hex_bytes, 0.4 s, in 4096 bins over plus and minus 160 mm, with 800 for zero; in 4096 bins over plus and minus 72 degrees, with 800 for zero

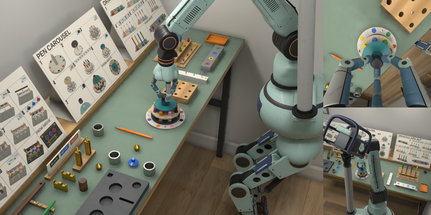R 16 1079 1465, 0 100 0, 95 0 -31, 25, tips 0 -21 146, 17 10 147, -18 10 146. Base. Camera 1187, 0 61 79, 100 0 0

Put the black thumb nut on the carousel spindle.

8018007FF8007F897CEE3800800800800800800800800800800800800
